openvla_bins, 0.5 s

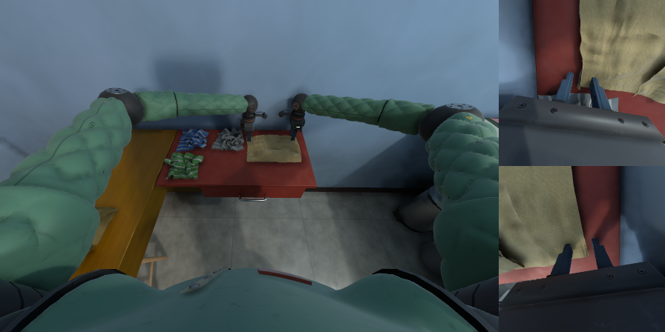R 251 -177 972, 0 63 78, 1 -78 63, 38. L -2 -168 965, 0 62 79, -2 79 -62, 32. Base. Head 0 52. Camera 1432, 0 -61 -79

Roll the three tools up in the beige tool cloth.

128 132 124 133 128 128 44 128 128 129 128 128 128 74 128 128 128 128 128
